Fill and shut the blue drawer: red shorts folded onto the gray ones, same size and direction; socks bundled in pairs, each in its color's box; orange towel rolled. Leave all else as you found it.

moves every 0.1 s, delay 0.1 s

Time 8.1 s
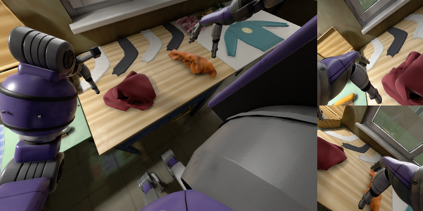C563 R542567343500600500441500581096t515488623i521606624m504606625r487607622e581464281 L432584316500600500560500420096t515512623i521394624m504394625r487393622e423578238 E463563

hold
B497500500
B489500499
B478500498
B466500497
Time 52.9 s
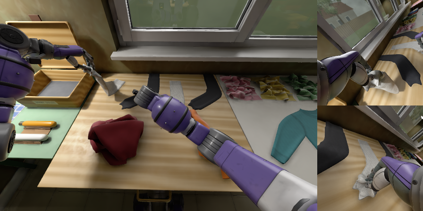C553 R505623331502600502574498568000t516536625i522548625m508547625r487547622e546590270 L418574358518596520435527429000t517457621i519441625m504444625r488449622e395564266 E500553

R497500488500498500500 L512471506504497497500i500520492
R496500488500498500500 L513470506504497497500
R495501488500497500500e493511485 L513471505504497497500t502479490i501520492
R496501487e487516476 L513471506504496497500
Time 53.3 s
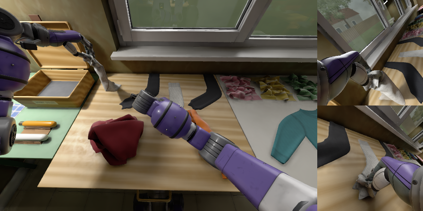C553 R503623326502600502571497570000t516536625i522548625m508547625r487547622e546592268 L424561361522594527440535427000t516456621i517441625m504444625r488449622e396562268 E500553

R497501486499498500500e489513479 L513472506504496497500m500509496
R498501487500498499500e495508485 L513472506504496497500
R497501487500498499500e496508486 L513472506504496497500
R497502487500498500500e496508485 L514472506505496497500t502478490i501521492r500501500
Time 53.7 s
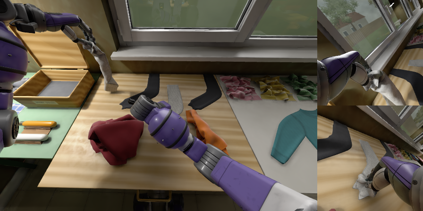C553 R502624320502600502569498572000t516536625i522548625m508547625r487547622e542598259 L430548364524591534447541426000t516456622i518441626m504444625r488449622e398559272 E500553

R497502486500498500500e497507486 L514472506505496497500
R496501486500498500500e497506486 L514471506504496497500t503478489m501509496
R496502487500498500500e497506487 L515472506504496497500m501510495
R496502487500498500500e497505487 L514474506504496497500t503477488r500501500
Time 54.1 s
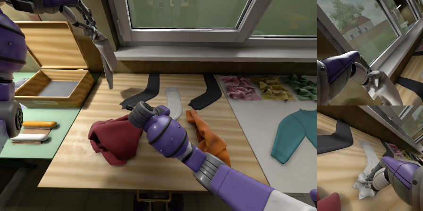C553 R500624314502600502567498574000t516536625i522548625m508547625r487547622e541601253 L436536366526588541453548426000t516456622i517441626m504444625r488450622e401556276 E500553

R497502489e498504489 L511479505503496498500
R498501493500499500500e499503493 L508486503503497499500
R499501496 L505493502502499499500
L501498501
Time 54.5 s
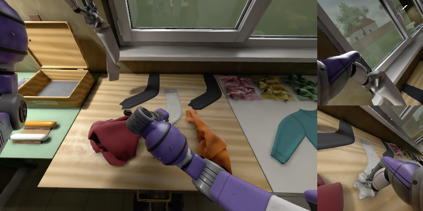C553 R499625310501600502565498576000t516536625i522548625m508547625r487547622e540602249 L441528368526585546458553426000t516456622i517441626m504444625r488450622e403553280 E500553

hold
R500500500
hold
hold
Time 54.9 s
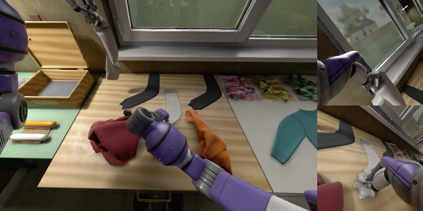C553 R499625310502600502565498576000t516536625i522548625m508547625r487547622e540603248 L441527369527585546458553426000t516456622i517441626m504444625r488450622e404552280 E500553

hold
L499500499
hold
hold
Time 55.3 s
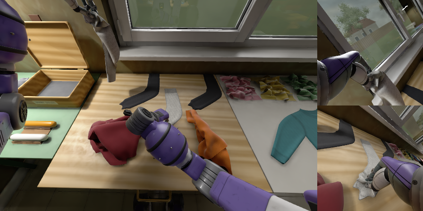C553 R499625310502600502565498576000t516536625i522548625m508547625r487547622e540603248 L440527368526585546458553426000t516456622i517441626m504444625r488450622e403553280 E500553

hold
hold
hold
hold
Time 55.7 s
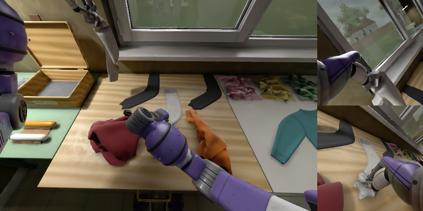C553 R499625310502600502565498576000t516536625i522548625m508547625r487547622e540603248 L440527368527585546458553426000t516456622i517441626m504444625r488450622e403553280 E500553

hold
R500502500t503532485i497483491m497492495r500501500
R500504500t501516494i498497498m497503499r499512502
Rt500491500i500519502m498523502r499523502
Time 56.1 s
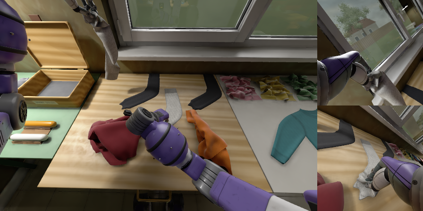C553 R499625310502600502565498576000t515537624i521549625m504548625r487548622e540603248 L440527368526585546458553426000t516456622i517441626m504444625r488450622e403553280 E500553

Rt500475501i500528501m500534502r500529501
Rt500470501i500526500m500526500r501519499
Rt500482499i500517498m500513498r501508498
Rt500495499i500507499r501507498
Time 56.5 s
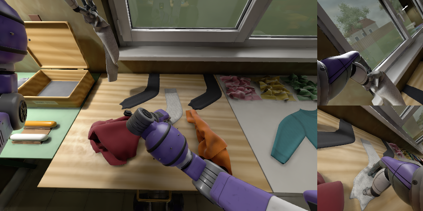C553 R499626310502600502565498576050t515513625i521578626m504580626r487577623e540603248 L440527368527585546458553426000t516456622i517441626m504444625r488450622e403553280 E500553

Rr500505499
Rr500504500
hold
hold
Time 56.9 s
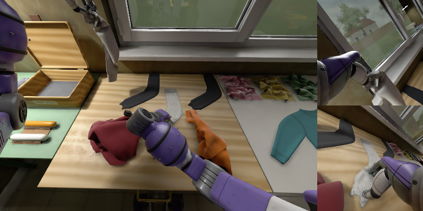C553 R499626310502600502565498576055t515512624i521582626m504582625r488582622e540603248 L440527368527585546458553426000t516456622i517441626m504444625r488450622e403553280 E500553

hold
hold
hold
hold
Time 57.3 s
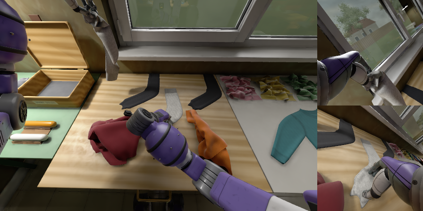C553 R499626310502600502565498576055t515512624i521582626m504582625r488582622e540603248 L440527368527585546458553426000t516456622i517441626m504444625r488450622e403553280 E500553

R502487501501499499500e494500496
R504472502502496499500e486501491
R508466502502493499500e489502491
R513467502502490498500e499501497
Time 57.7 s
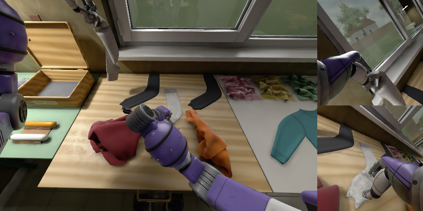C553 R501618311502600503562496578055t515512624i521582626m504582625r488582622e537603246 L440527368527585546458553426000t516456622i517441626m504444625r488450622e403553280 E500553

R520471503502486498500e516501503
R528475504503483499500e531501505
R534480504503481499500e544500506
R537483504502481499500e549497503
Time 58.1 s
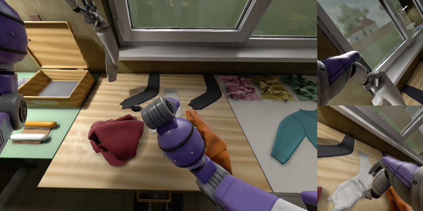C553 R511606312503600508543492590055t515512624i521582626m504582625r488582622e543604246 L440527368527585546458553426000t516456622i517441626m504444625r488450622e403553280 E500553

R541484505502481499500e550495498
R542486505502482499500e549494492
R541489505503482499500e549492488
R541490505503482500500
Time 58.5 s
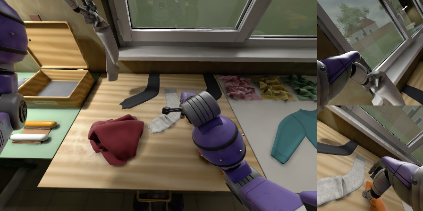C553 R528599314502599512515488598055t515512624i521582626m504582625r488582622e565602246 L440527368527585546458553426000t516456622i517441626m504444625r488450622e403553280 E500553

R538491506502482500500
R538491507501481500500
R537492507501481500500
R538493508501481501500
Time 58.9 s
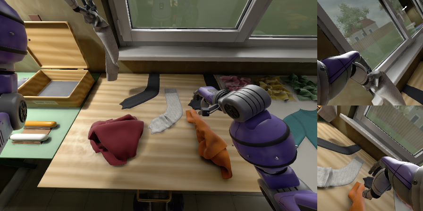C553 R545595317499599515487485598055t515512624i521582626m504582625r488582622e585596239 L440527368527585546458553426000t516456622i517441626m504444625r488450622e403553280 E500553

R538494508501481501500
R537495508501482501500
R530497507501486501500
R521499505501490501500
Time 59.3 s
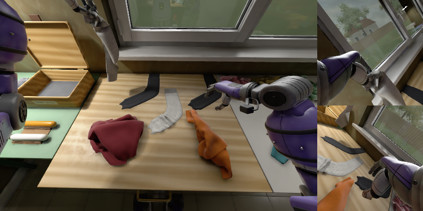C553 R561592320494599515461483591055t515512624i521582626m504582625r488582622e600585233 L440527368527585546458553426000t516456622i517441626m504444625r488450622e403553280 E500553

R511499503501495500500
R504500501500498500500
L500500500
hold
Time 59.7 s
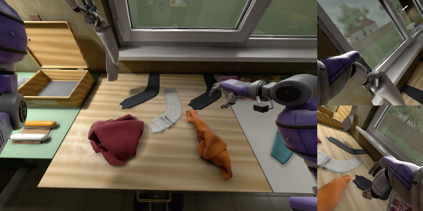C553 R565592321492598516455482587055t515512624i521582626m504582625r488582622e604582231 L440527368527585546458553426000t516456622i517441626m504444625r488450622e403553280 E500553

hold
hold
hold
R499500499
hold
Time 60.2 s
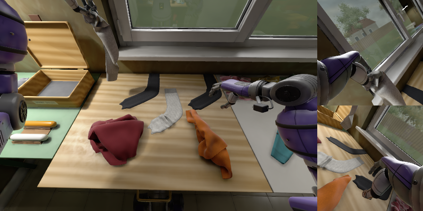C553 R565592321492598515455482587055t515512624i521582626m504582625r488582622e604582231 L440527368526585546458553426000t516456622i517441626m504444625r488450622e403553280 E500553

hold
hold
hold
hold
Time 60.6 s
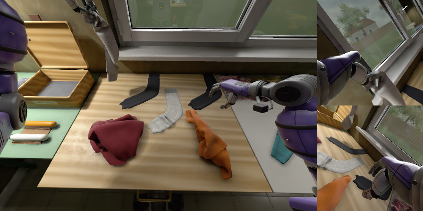C553 R565592321492598515455482587055t515512624i521582626m504582625r488582622e604582231 L440527368527585546458553426000t516456622i517441626m504444625r488450622e403553280 E500553

L501500500
L506500501500501500500
L513500502500503500500
L520501504500505500500
L524502504500505500500
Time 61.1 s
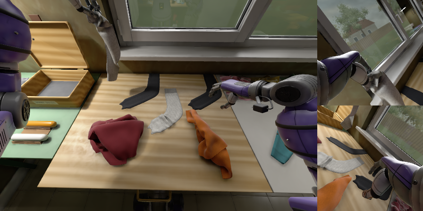C553 R565592321492598515455483587055t515512624i521582626m504582625r488582622e604582231 L444527369528585545456553428000t516456622i517441626m504444625r488450622e405552281 E500553

L525502504501505500500
L525502505501506499500
L524503505500506499500
L524503504500506500500
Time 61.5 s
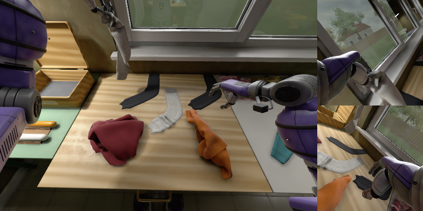C553 R565592321492598515455483588055t515512624i521582626m504582625r488582622e604582231 L455528371532584543450554432000t516456622i517441626m504444625r488450622e410553284 E500553

L525503504501506500500
L524503504501505499500
L524504504500505499500
L524505504500506500500
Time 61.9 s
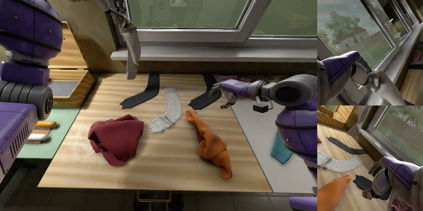C553 R565592321492598515455483588055t515512624i521582626m504582625r488582622e604582231 L466530372536584541445555437000t516456622i517441626m504444625r488450622e415553288 E500553

L525505503501506500500
L525505503501506499500
L524505504501506499500
L523505504500505500500
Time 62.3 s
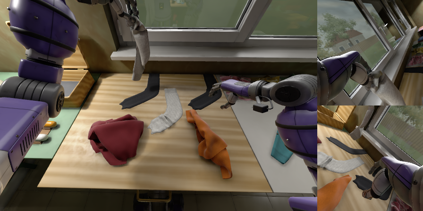C553 R565592321492598515455483588055t515512624i521582626m504582625r488582622e604582231 L477532374540583538440555443000t516456622i517441626m504444625r488450622e422553290 E500553

L524505503500505500500
L524505503501506500500
L523506504501506500500
L524506504500505499500
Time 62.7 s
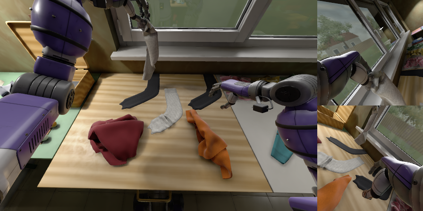C553 R565592321492598515455483588055t515512624i521582626m504582625r488582622e604582231 L488534375543583535435556448000t516456622i517441626m504445625r488450622e428552293 E500553

L525506503500505499500
L526506503500505500500
L527507504500504500500
L529508504500504500500
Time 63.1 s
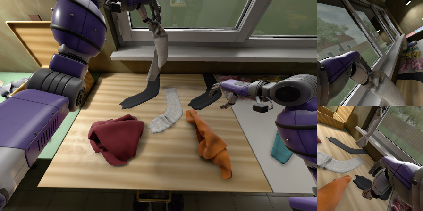C553 R565592321492598515455483588055t515512624i521582626m504582625r488582622e604582231 L499537377546583531431556453000t516456622i517441626m504445625r488450622e435551295 E500553

L528509503501504500500
L526509503501505500500
L525510503500505500500
L524510503500504500500
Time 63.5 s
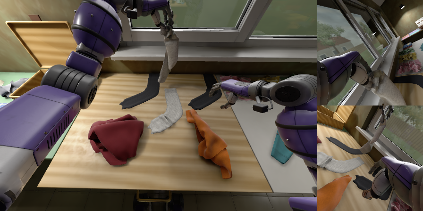C553 R565592321492598515455483588055t515512624i521582626m504582625r488582622e604582231 L511541378549583528428556459000t517456622i517441626m504445625r488450622e444550297 E500553

L521512503500504500500
L519512502500504500500
L516512501500504500500
L512513500500504500500
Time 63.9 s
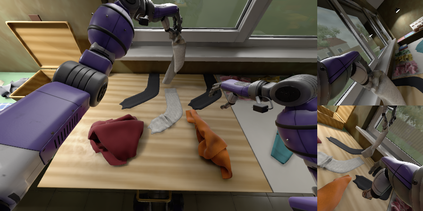C553 R565592321492598515455483588055t515512624i521582626m504582625r488582622e604582231 L520546379550583525426556463000t517456622i517441626m504445625r488450622e451548297 E500553

L509516497500503501500t502478489
L508519492499501502500
L507520486498500503500
L505521483498500503500
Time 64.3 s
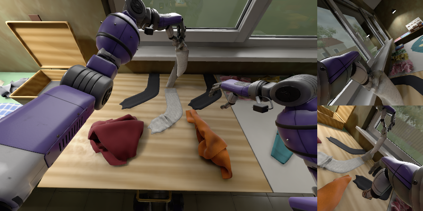C553 R565592321492598515455483587055t515512624i521582626m504582625r488582622e604582231 L524554376549584522423554465000t517456622i517441626m504445625r488450622e454550297 E500553

L503520483499500503500
L501519483499499503500e488519493
L501517482498499503500
L501517482498499503500
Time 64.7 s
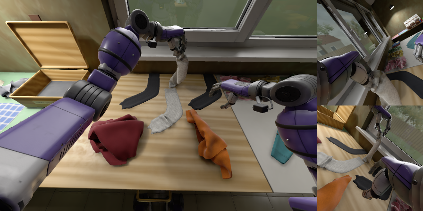C553 R565592321492598515455482587055t515512624i521582626m504582625r488582622e604582231 L525562369545587521421549463000t517456622i517441626m504445625r488450622e450560294 E500553

L502517481498499503500
L502516481498499503500
L501512484499499502500
L500509489499499502500e491505496
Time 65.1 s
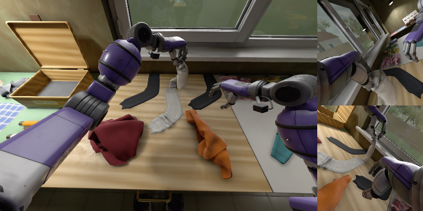C553 R565592321492598515455482587055t515512624i521582626m504582625r488582622e604582231 L526569360540589520420545461000t517456622i517441626m504445625r488450622e446567290 E500553

L500505494e493499500
hold
hold
hold
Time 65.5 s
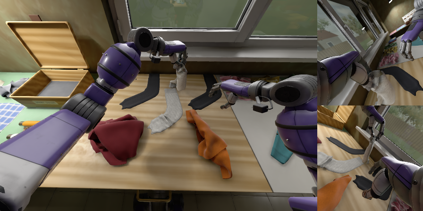C553 R565592321492598515455482587055t515512624i521582626m504582625r488582622e604582231 L526571358539590520420544460000t517456622i517441626m504445625r488450622e444568289 E500553

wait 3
L500504495499500501500
L499508488499499502500
L498511483499497503500i503521491e488508494
L498513479498497504500e486508493
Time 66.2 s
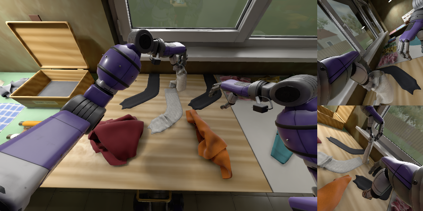C553 R565592321492598515455482587055t515512624i521582626m504582625r488582622e604582231 L525573356538591519419542459000t517456622i517441626m504445625r488450622e443570288 E500553

L497514479497497504500
L496514479497497504500t498476488
L496515480497497504500i492519492
L495516480498497504500
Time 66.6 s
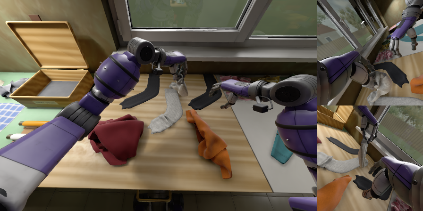C553 R565592321492598515455482587055t515512624i521582626m504582625r488582622e604582231 L524579347531593518419536453000t521457622i528443626m504447624r488450622e438574285 E500553

L494516481498497503500i494520492
L494516481498497503500i497521491
L493516481497497504500i496521491
L492516483497498503500m500507497r500501500
